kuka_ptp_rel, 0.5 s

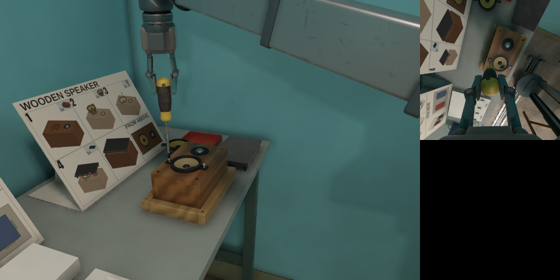R joints 23 103 184 184 -3 -100 44, 798 -328 295, 3 -7 -100, -93 -38 0, 32. Torso joints 620. Base. Camera 438 286 466, 34 -85 -40, -93 -37 -1

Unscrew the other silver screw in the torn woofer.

PTP_REL {A1 -0.17, A2 -0.77, A3 7.2, A4 7.2, A5 -0.60, A6 -3.02, A7 49.21}
GRIP(23.2)
